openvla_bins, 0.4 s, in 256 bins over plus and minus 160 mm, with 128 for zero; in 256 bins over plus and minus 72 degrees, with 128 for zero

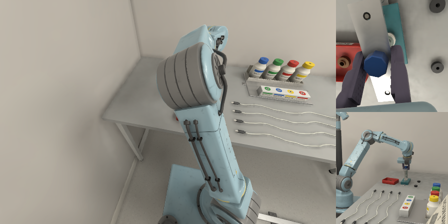R 92 -167 593, -38 49 78, 21 -78 59, 29. Camera 490, 0 -61 -79

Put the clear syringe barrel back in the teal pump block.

128 131 133 128 128 128 0
